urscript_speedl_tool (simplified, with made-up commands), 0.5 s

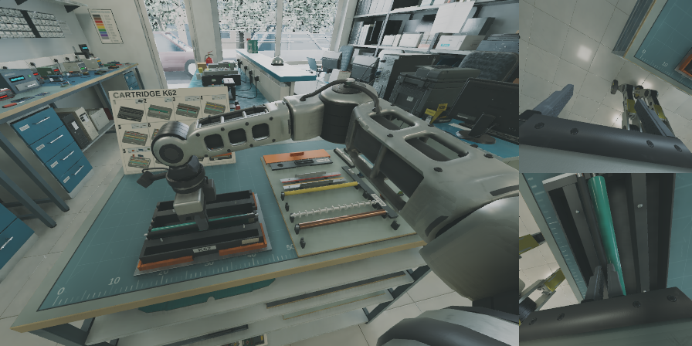R -134 355 279, 4 100 1, -19 0 98, 9. L -478 204 14, 0 100 0, 91 0 42, 110. Base. Head -25 37. Camera 424, 0 60 80, 100 0 0

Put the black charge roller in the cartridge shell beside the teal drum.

right: speedl(in_tool([0.003, 0.001, 0.018, 0.00, 0.00, 0.00]), a=5)
right: rq_move(255)
left: speedl(in_tool([0.000, 0.000, 0.000, 0.00, 0.00, 0.00]), a=5)
left: rq_move(0)
set_base([0.000, 0.000, 0.000])
set_head([0.00, 0.00])
